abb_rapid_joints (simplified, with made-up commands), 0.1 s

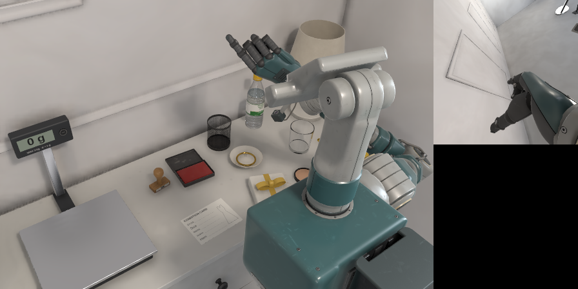R joints 21 56 -2 139 -28 -1 21, 453 -133 533, 86 14 49, -35 86 37, 72, tips 15 -12 123, 15 106 124, 6 44 75, -10 40 66, -21 39 60. Torso joints 749. Camera -224 409 965, 62 -44 -65, -56 -83 2
MoveAbsJ [21.2,56.4,-2.1,138.7,-27.8,-0.5,20.8], v10, fine, tool0;
g_MoveTo 71.9;
Set_thumb [15.1,-12.3,123.0];
Set_index [15.4,105.5,123.8];
Set_middle [5.9,43.7,74.6];
Set_ring [-9.7,40.5,66.3];
Set_little [-21.1,39.1,59.8];
Set_torso [748.6];

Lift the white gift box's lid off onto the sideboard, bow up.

MoveAbsJ [12.9,55.7,2.8,139.4,-15.9,-15.6,30.6], v400, fine, tool0;
g_MoveTo 71.5;
Set_thumb [14.9,-12.0,123.1];
Set_index [15.7,105.6,124.2];
Set_middle [5.8,42.9,75.1];
Set_ring [-9.8,40.6,66.2];
Set_little [-20.6,39.0,59.1];
